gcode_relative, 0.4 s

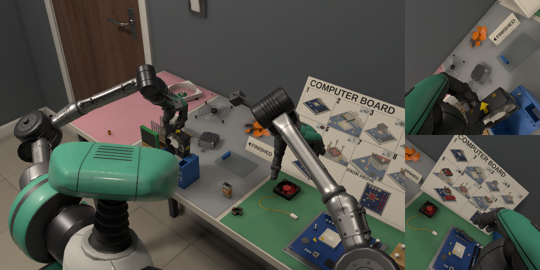R 502 -103 279, -1 0 -100, 100 0 -1, 96, tips 15 -12 123, 21 106 124, 4 106 125, -13 107 122, -28 104 102. L 524 321 166, -9 17 -98, -100 -4 8, 18, tips 15 -29 124, 24 -61 125, 6 -63 125, -10 -42 56, -22 -42 50. Base. Camera -165 -515 901, 57 59 -58, 70 -71 -3

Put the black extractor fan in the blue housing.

T2 G91 G1 X-0.6 Y6.4 Z-6.2 A-4.3 B-0.4 C0.0 S3.4
T2 M100 (index) 0.7 -1.0 0.6
T2 M100 (ring) 0.4 -1.1 -0.7
